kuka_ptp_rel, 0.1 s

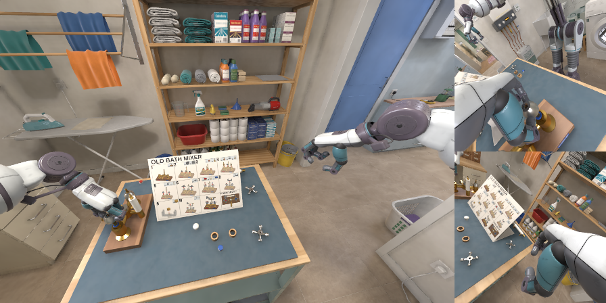R joints 92 97 -80 128 90 -55 5, 476 -422 333, 0 2 -100, 90 44 1, 18, tips 24 31 133, 26 85 135, 9 55 92. L joints 90 71 -97 102 122 -72 -89, 520 357 158, -1 1 -100, 33 94 0, 19, tips 25 -30 133, 25 -85 135, 9 -55 79. Torso joints 561. Base. Camera 124 -16 707, 79 -15 -59, -18 -98 0

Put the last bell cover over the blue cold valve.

R: GRIP(18.3)
L: PTP_REL {A1 -0.59, A2 -0.26, A3 -0.04, A4 -0.35, A5 -0.16, A6 0.44, A7 -0.36}
L: GRIP(3.8)
